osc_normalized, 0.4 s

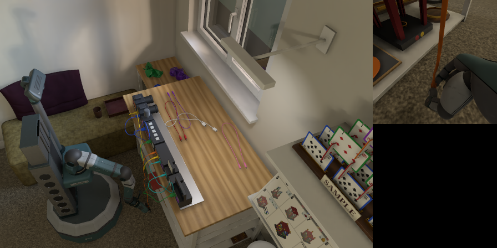R 482 -143 94, 43 38 -82, 35 -91 -23, 0, tips 18 36 106, 18 57 108, 6 45 63. Base. Camera 392 -1234 2351, 21 63 -75, 96 -28 4

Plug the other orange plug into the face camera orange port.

[-0.130, -0.009, 0.146, 0.006, 0.096, 0.006, 1.00, 0.000, 0.000, 0.000, 0.000, 0.000, 0.000, 0.000, 0.000, 0.000, 0.000, 0.000, 0.000]
